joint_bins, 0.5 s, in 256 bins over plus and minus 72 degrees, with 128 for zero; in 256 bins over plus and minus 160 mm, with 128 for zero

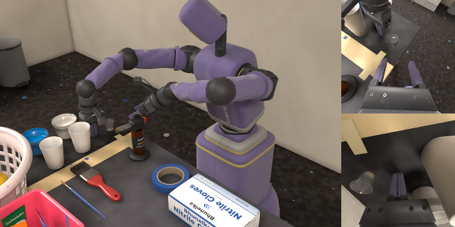R joints -61 141 69 60 104 -82 -70, 517 -251 12, 0 0 -100, 100 -3 0, 1. L joints 128 9 -109 115 40 -37 -99, 388 -161 77, 40 -72 -57, -87 -49 0, 49. Torso joints 71. Camera 1104 794 792, -58 -63 -52, -72 70 -4

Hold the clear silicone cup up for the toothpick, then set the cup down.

142 126 131 124 135 113 126 1 128 128 128 128 128 128 128 184 128
